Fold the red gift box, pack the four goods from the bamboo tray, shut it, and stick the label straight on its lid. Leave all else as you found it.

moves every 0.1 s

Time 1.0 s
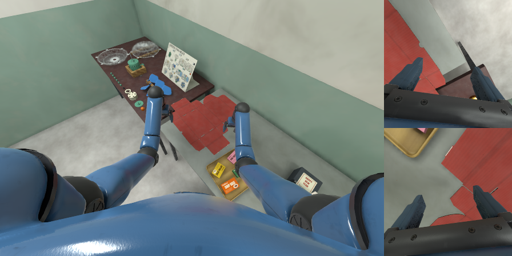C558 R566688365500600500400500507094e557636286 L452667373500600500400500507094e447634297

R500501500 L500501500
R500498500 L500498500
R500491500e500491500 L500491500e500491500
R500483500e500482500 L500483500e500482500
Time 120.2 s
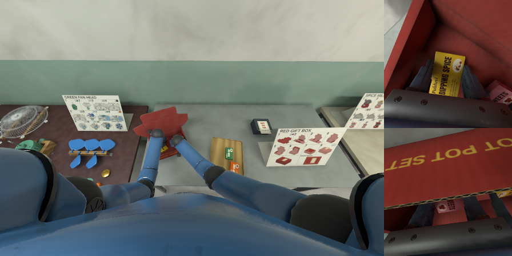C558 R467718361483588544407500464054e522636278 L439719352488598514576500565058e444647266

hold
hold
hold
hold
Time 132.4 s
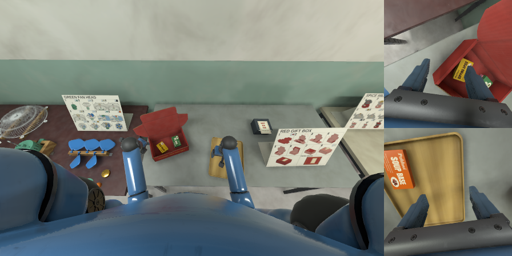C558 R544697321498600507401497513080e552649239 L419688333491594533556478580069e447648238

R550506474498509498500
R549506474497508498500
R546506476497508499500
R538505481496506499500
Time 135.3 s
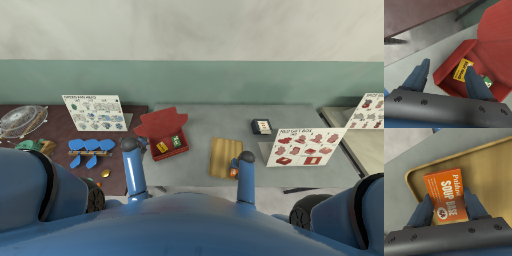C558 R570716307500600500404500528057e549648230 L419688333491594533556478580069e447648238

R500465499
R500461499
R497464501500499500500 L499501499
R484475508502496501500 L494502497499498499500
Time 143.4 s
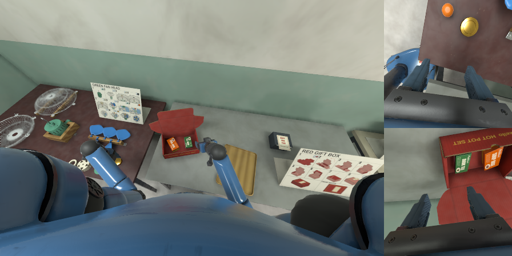C558 R513678339477577560404492473072e556648233 L380692309501600500506500600069e436648254

B514498566
B512498560
R500501500 B510498551
B507498537
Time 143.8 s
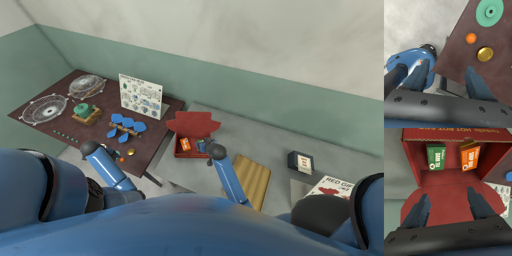C558 R513678339477577560404492473072e556648231 L380692309501600500506500600069e437648255

B504499522
L501500499
hold
hold
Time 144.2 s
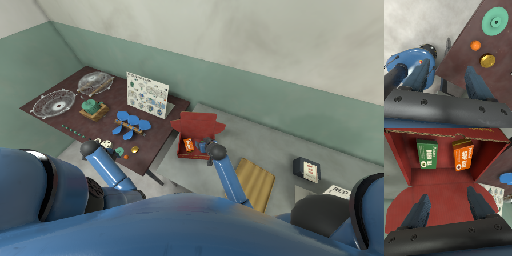C558 R513678339477577560404492473072e556648231 L380692309501600500506500600069e437648255

hold
hold
hold
R500505500e500504500 L500505500e500504500
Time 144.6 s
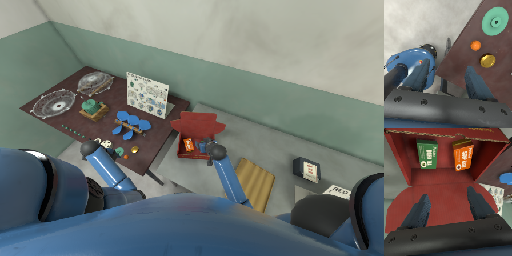C558 R513678339477577560404492473072e556648231 L380692309501600500506500600069e437648255

R500511499e500510500 L500511500e500510500
R500515499e500515500 L500515499e500515500
R500513500e500514500 L500513500e500514500
R500507501 L500507500
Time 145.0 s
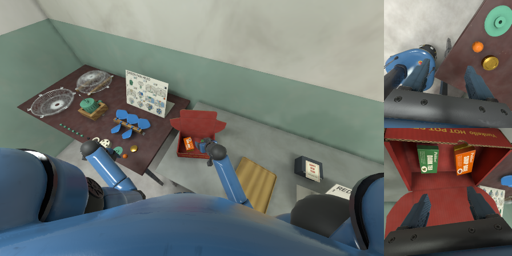C558 R513678339477577560404492473072e556649231 L380692309501600500506500600069e437649255

hold
hold
hold
R507496502497496498488 L514496511504499499491
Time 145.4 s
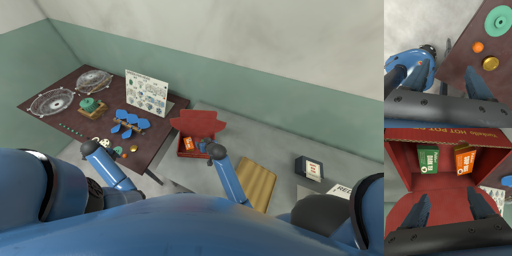C558 R513678339477577560404492473072e556648231 L380692309501600500506500600069e437648255

R513489506494492496500 L528491523507498497500
R518484509495488496500 L538488531509498495500
R520482509497485497500 L544486535510497493500
R521480509499484498500 L546484536509497491500
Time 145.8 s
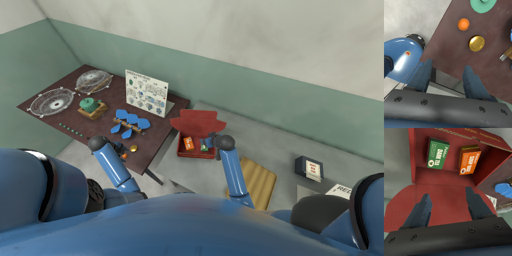C558 R521671342472581551410495457060e552649238 L396686322507599513502487599060e440649253

R522479508502483498500 L547483536509498490500
R522479509504483498500 L547482536508499489500
R522481510504483498500 L546481535508499487500
R523483511504483498500 L546481535507499486500
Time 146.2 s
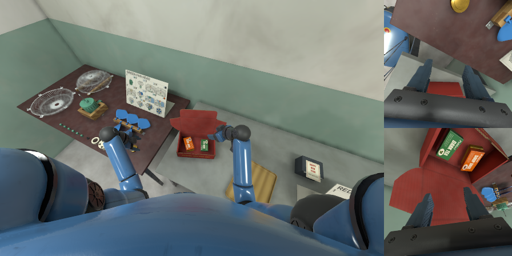C558 R530662347461580545424500435060e552649248 L416678337522594525497475597060e440648257

R524485513504483499500 L547481536505500486500
R524487514503482499500 L547480536504501486500
R524490516503482499500 L546480535502501485500
R523494518502482500500 L546480534498502484500
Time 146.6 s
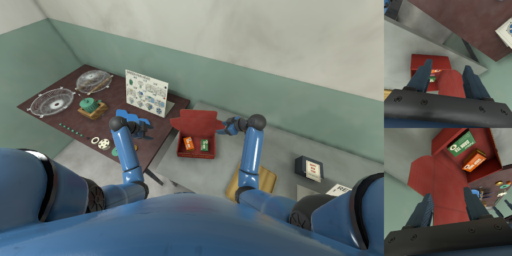C558 R541655353451578538444505417060e556646261 L437669353541586529492472596060e438647265

R521499518500482502500 L546481534494502484500
R519504519499483503500 L544482532490502484500
R516507518498485504500 L541484529487502486500
R511509515498489504500 L533487523486502488500
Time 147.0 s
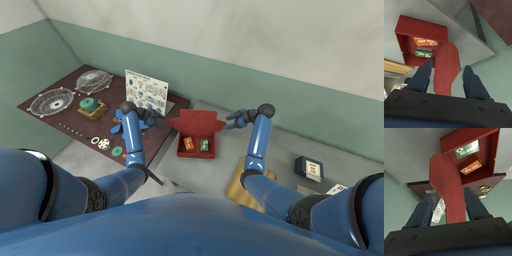C558 R549656361439576522468502405060e563641276 L456661366560578516490488599060e437641283

R507509511498492504500 L525490517488501491500
R503506505499496502500 L513495508493500495500
hold
L499500499500500500500
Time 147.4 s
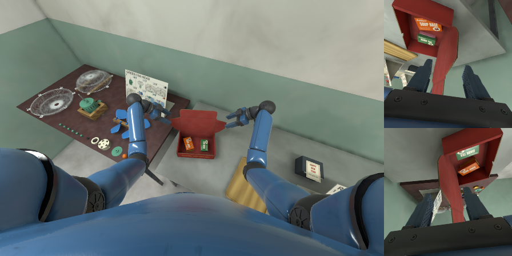C558 R551659364435574516475499403060e565638281 L463658371567574506490501600060e437637291

hold
L500501500
hold
hold
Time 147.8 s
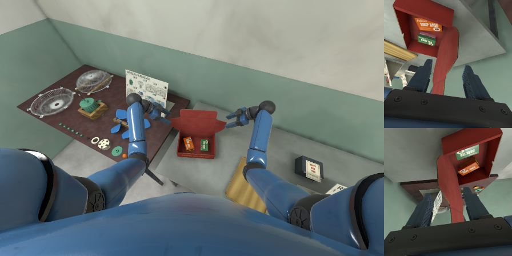C558 R551658364435574517475500403060e565638281 L463658371567574506490500600060e437637292

L500502500
R500501500
hold
hold
